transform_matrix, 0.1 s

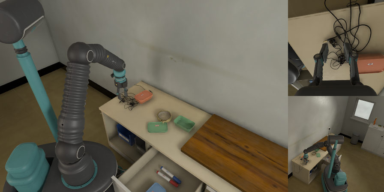R 261 504 447, 0 0 -100, 77 63 0, 40. Camera 399 -596 1282, 0 79 -61, 100 -4 -4
matrix: -0.632 0.775 -0.003 0.261 0.775 0.632 -0.003 0.504 0.000 -0.005 -1.000 0.447; gripper: 0.040

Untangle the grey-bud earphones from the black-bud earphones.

matrix: -0.533 0.846 -0.004 0.266 0.846 0.533 -0.003 0.496 -0.001 -0.005 -1.000 0.448
